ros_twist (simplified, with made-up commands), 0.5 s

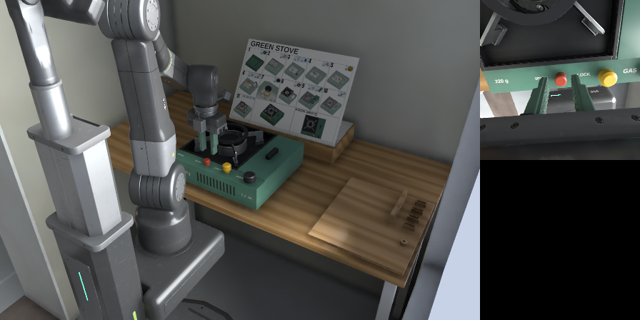R 315 27 140, 0 0 -100, -3 -100 0, 30. Base. Camera -581 -654 829, 71 45 -55, 53 -85 -1

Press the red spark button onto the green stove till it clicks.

twist: {linear: {x: 0.082, y: -0.009, z: 0.177}, angular: {x: 0.01, y: -0.01, z: 0.01}}
gripper: {position: 0.101}
cmd_vel: {linear: {x: 0.000, y: 0.000}, angular: {z: 0.000}}
